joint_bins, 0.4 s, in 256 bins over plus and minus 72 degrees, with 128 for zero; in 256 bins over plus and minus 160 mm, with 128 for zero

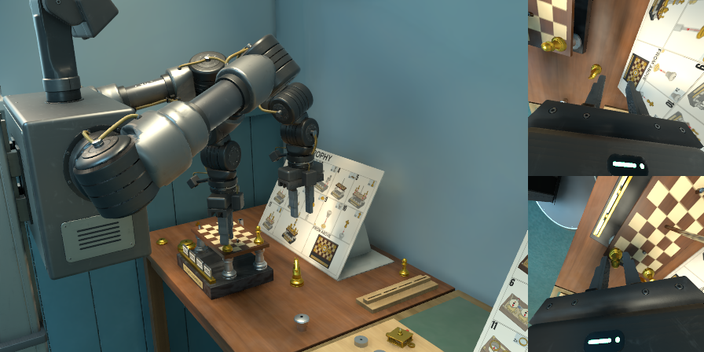R joints 112 -15 -118 106 -52 12 -107, 385 61 143, 0 0 -100, 69 73 0, 24. L joints 103 -2 -115 69 -71 21 76, 591 40 172, 1 0 -100, 100 8 1, 37. Torso joints 734. Base. Camera -112 -1057 674, 46 84 -30, 87 -49 -4

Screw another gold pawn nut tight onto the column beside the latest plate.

130 127 126 128 131 129 97 0 128 128 128 128 128 128 128 85 128 128 128 128
